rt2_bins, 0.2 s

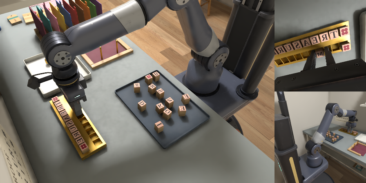R 602 -50 827, 0 1 -100, 0 -100 -1, 26. Base. Camera 706 424 1390, -39 -55 -74, -82 58 0

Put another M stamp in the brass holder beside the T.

0 128 128 139 128 128 128 195 128 128 128
